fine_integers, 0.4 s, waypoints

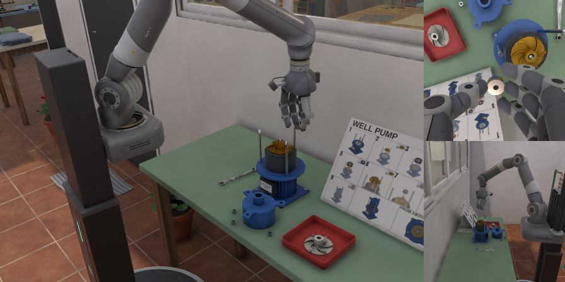R 520 -317 311, 0 -1 -100, 27 96 0, 24, tips 0 -22 176, 30 17 177, 0 25 179, -30 16 177. Camera -330 -1245 891, 44 78 -45, 85 -53 -8
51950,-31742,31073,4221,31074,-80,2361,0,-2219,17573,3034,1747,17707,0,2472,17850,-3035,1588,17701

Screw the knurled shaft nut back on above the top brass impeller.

51477,-23933,28920,-6853,30647,-19,852,0,-1751,17440,3034,1647,17707,0,1672,17650,-3034,1534,17704
